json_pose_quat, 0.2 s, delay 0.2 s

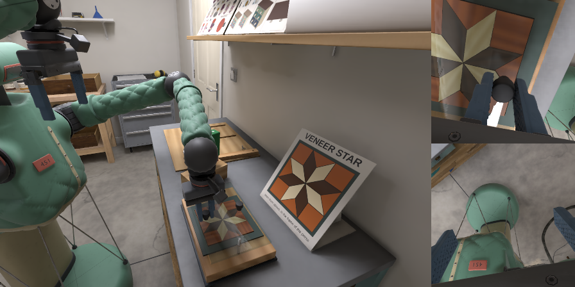R 429 -205 410, 0 0 -100, 0 -100 0, 110. L 746 -215 85, 4 2 -100, -93 -36 -5, 23. Camera 783 -668 553, -2 89 -45, 100 2 0
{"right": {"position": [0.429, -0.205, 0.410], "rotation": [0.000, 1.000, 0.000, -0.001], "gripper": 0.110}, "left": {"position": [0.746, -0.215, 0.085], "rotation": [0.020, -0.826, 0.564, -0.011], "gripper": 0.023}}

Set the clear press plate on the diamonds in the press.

{"left": {"position": [0.745, -0.215, 0.069], "rotation": [0.023, -0.826, 0.563, -0.014], "gripper": 0.000}}
